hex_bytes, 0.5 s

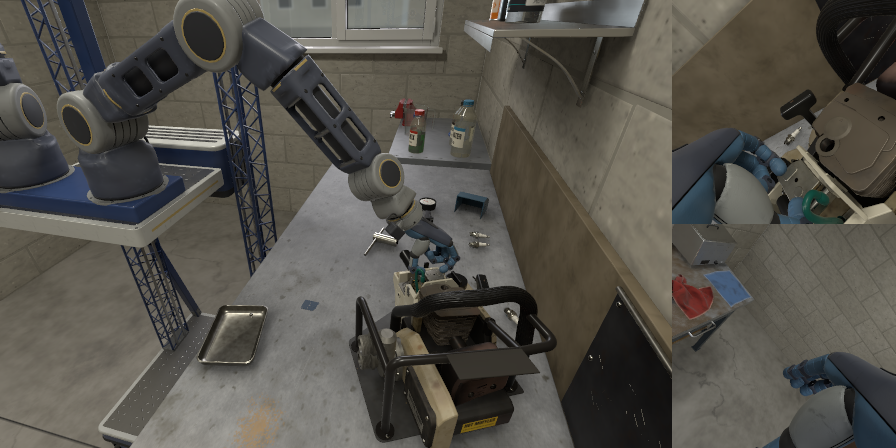R -576 11 389, 0 100 0, -25 0 -97, 81, tips 13 -10 103, 18 89 104, 3 90 105, -11 90 102. L 173 422 518, 2 99 -17, -99 0 -12, 16, tips 14 -19 91, 14 -58 93, 5 -36 62, -8 -34 56. Camera 566, -1 51 86, 100 2 0

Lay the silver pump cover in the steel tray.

7FF800800800800800000800800800800800800800800800800800800801801800800800800FA67F08097EB8078487D78028057C88008007C9
